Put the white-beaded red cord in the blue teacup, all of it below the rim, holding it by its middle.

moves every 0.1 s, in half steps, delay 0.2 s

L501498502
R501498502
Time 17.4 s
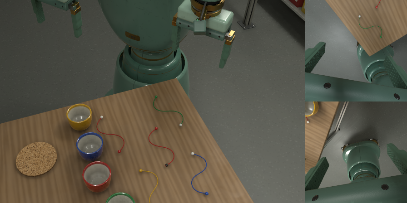C548 R445648446500600501413499549110e394600496 L534644414500600500412500548110e591574456

R501498502 L507498496499500503500
L515496490499498506500
L526494486498498508500
L535494480496496512500
L541498474496496517500
L544504472497498518500e557562504
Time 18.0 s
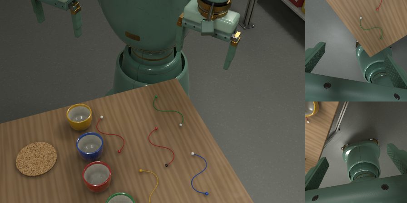C548 R445648446500600501413500549110e394600496 L537643412497600499412497547110e595577456

L547512470497500518500e559576500
L546522471498502520500e557588497
L537532472500506522500e551600491
L521544470501510523500e538610481
L502556470501516523500e523618469
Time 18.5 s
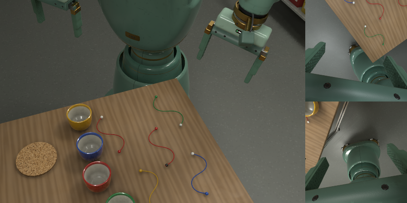C548 R445648446500600501413500549110e394600496 L548646404479598497413483547110e611595457

L481562470500522522500e508624460
L456562471498528520500
L429560474498534515500e462610432
L407556476496540512500e440600424
L387542482491546508500e422578419
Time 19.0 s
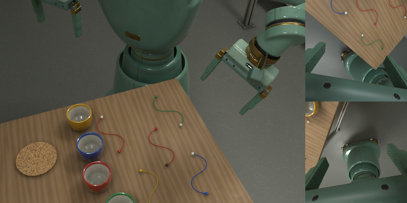C548 R446648446500600501413499549110e394600496 L546660396459591504428465560110e614626448

L379532492490548504500e409556420
L374522499491548496500e396536422
L378514506490548488500e387514427
L389504511487546483500e387494437
L399496512483544480500e387478446
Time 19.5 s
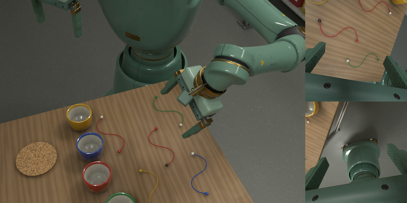C548 R446648446500600501413499549110e394599496 L516672392459589518462465586110e592645427

L412488511481538477500e398468458
L425482509478534476500e404460469
L438478506477530479500e416458480
L448478504478526481500e428460487
L462480503482520483500e442464492
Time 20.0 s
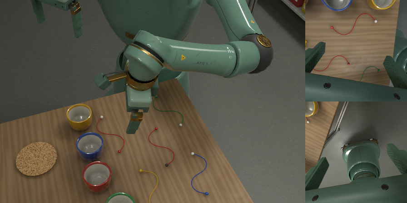C548 R445648446500600501413499549110e394600496 L490671395484598515493484599110e563639414

L472484501485514488500
L484488501490508492500
L494492502495504496500
L498496501497502499500
hold
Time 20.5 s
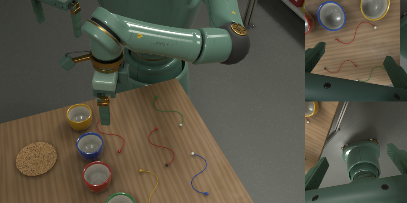C548 R445648446500600501413499549110e394600496 L481666396500600501509499600110e549631412

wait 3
L501498502
hold
hold
L499508503500500500460
L499518503500500500460
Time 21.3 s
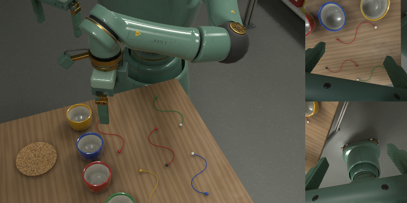C548 R445648446500600501413499549110e394600496 L480666396500600500510500599110e548630412

L498528501500500500460
L498536501500500500460
L498540501500498500460
L498538501500498500488
L500534500
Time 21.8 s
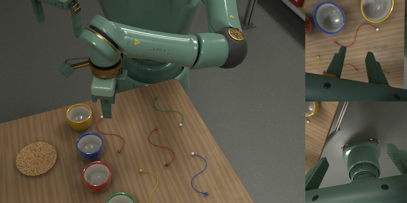C548 R445648446500600501413499549110e394600496 L480673396500600500510500599028e549634412

L498530501
L500524500
L500516500
L501508502
hold
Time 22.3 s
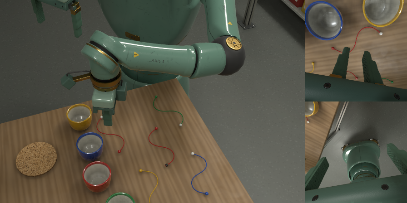C548 R445648446500600501413499549110e394600496 L480681396500600500510500600025e549640413

hold
hold
L500512500
L500526500
L500542500
L500550500
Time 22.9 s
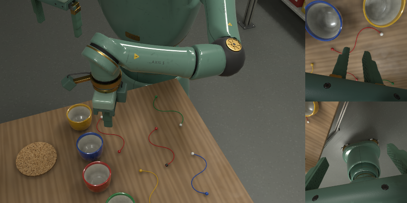C548 R445648446500600501413499549110e394600496 L480683396500600500510500600025e549642413

L501548502
L499540503
L501530502
L500518500
L500508500
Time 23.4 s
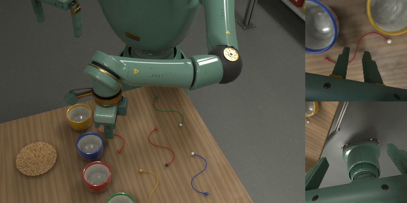C548 R445648446500600501413499549110e394600496 L480695396500600500510500600025e549650414

hold
hold
L501502502500500500475
hold
hold
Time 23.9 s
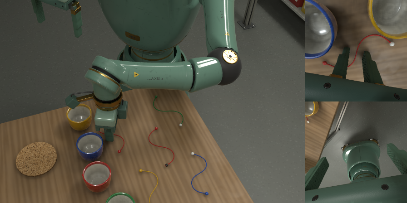C548 R446648446500600501413499549110e394600496 L480697396500600500510500600025e549651415

L500500500500500500505
hold
hold
hold
hold
L500478500
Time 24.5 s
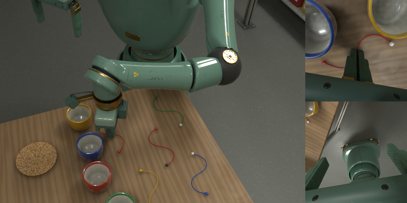C548 R445648446500600501413499549110e394600496 L480697396500600500509500600002e549651415

L500452500
L499424503
L499404503
L500396500
L497400495500500500500
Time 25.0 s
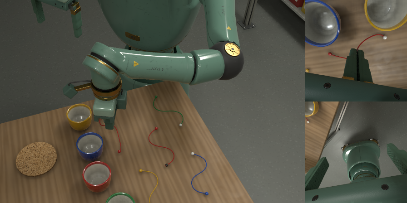C548 R445648446500600501413499549110e394600496 L479686396500600500509500600002e549645413

L483412477
L468428457
L458460446
L460488445
L469502456499500503500e446510508
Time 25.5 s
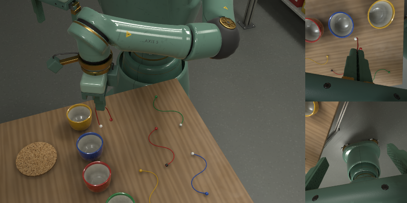C548 R446648446500600501413499549110e394600496 L475663389500600500509500600002e543628412

L479504471
L489504486
L497502495497500499500
hold
L501500502
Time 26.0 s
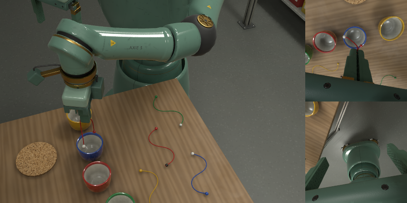C548 R445648446500600501413499549110e394600496 L469663381500600500509500600002e530627414

hold
hold
hold
hold
hold
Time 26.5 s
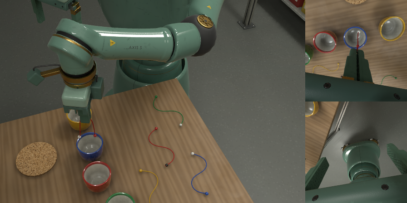C548 R445648446500600501413499549110e394600496 L469663381500600500509500600002e530628414

hold
hold
hold
hold
hold
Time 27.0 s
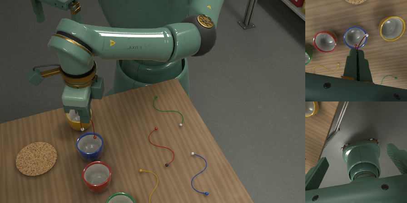C548 R445648446500600501413499549110e394600496 L469663381500600500509500600002e530628414

hold
hold
hold
hold
hold
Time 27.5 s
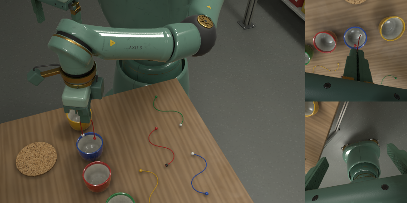C548 R445648446500600501413499549110e394600496 L469663381500600500509500600002e530628414

L502504496
L503510493
L503528493
L502542496
L502546499
